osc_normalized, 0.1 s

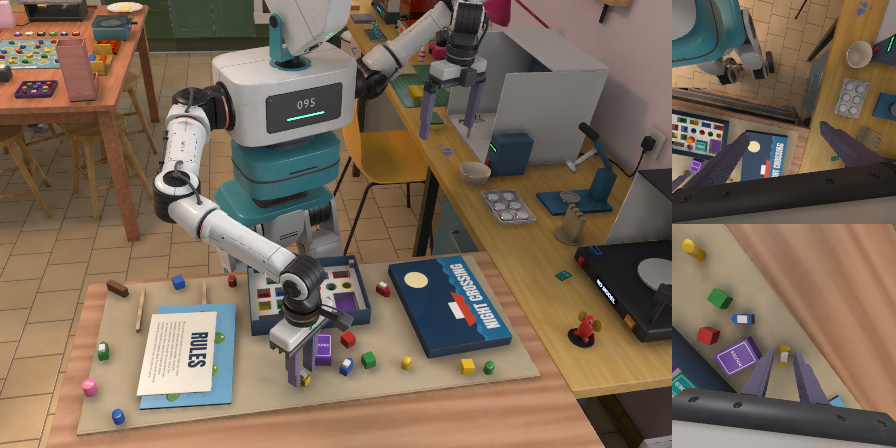R 600 -247 38, 0 0 -100, 39 -92 0, 36. L 337 284 335, 0 0 -100, 0 100 0, 128. Base. Camera 1193 -567 931, -67 43 -61, 51 86 5

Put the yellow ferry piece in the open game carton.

[0.000, -0.001, -0.004, 0.000, 0.000, 0.000, 0.81, 0.000, 0.000, 0.000, 0.000, 0.000, 0.000, -1.00, 0.000, 0.000, 0.000]
